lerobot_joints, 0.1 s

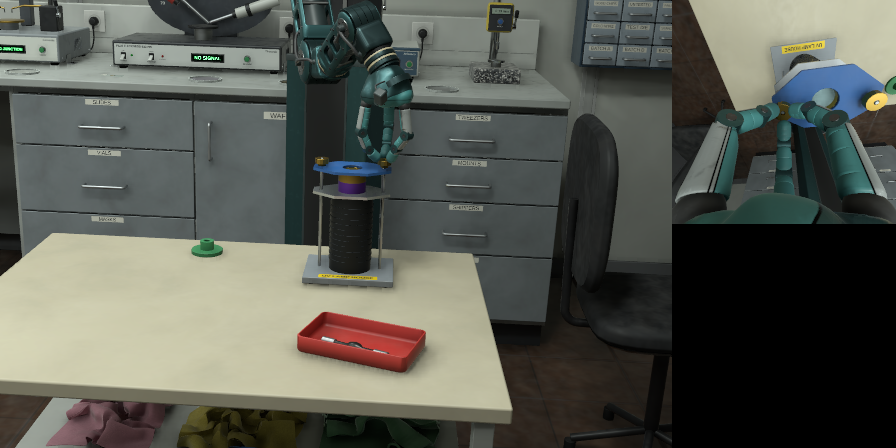R joints -45 30 90 20 -86 153, 410 379 243, -1 0 -100, -23 -97 1, 14, tips 0 -15 152, 13 8 153, -14 8 152. Torso joints 725. Base. Camera 1868 1031 602, -85 -44 -30, -46 89 3
{"j1.pos": -44.6, "j2.pos": 30.0, "j3.pos": 90.3, "j4.pos": 20.3, "j5.pos": -85.8, "j6.pos": 152.7, "grip.pos": 10, "thumb_x.pos": 0.0, "thumb_y.pos": -15.4, "thumb_z.pos": 152.5, "index_x.pos": 13.2, "index_y.pos": 7.6, "index_z.pos": 152.5, "middle_x.pos": -13.6, "middle_y.pos": 7.8, "middle_z.pos": 152.3, "t1.pos": 725.0, "forward.pos": 0.0, "left.pos": 0.0, "turn_left.pos": 0.0}

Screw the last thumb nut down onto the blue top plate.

{"j1.pos": -46.7, "j2.pos": 28.5, "j3.pos": 92.1, "j4.pos": 10.8, "j5.pos": -82.0, "j6.pos": 165.4, "grip.pos": 10, "thumb_x.pos": 0.0, "thumb_y.pos": -15.9, "thumb_z.pos": 153.0, "index_x.pos": 13.8, "index_y.pos": 7.4, "index_z.pos": 152.3, "middle_x.pos": -13.5, "middle_y.pos": 7.5, "middle_z.pos": 152.8, "t1.pos": 724.7, "forward.pos": 0.0, "left.pos": 0.0, "turn_left.pos": 0.0}
